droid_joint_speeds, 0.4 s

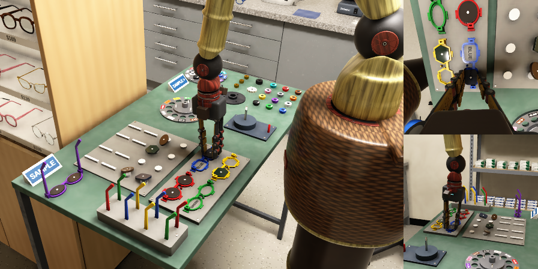R joints 14 26 40 106 2 13 -81, 420 -94 27, -7 3 -100, 91 -42 -8, 33. Torso joints 414. Base. Camera 378 920 754, 6 -83 -55, -100 -9 3

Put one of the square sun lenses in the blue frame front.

[-0.02, -0.08, 0.07, 0.08, -0.18, -0.24, 0.21, 0.64, 0.000, 0.000, 0.000, 0.000]
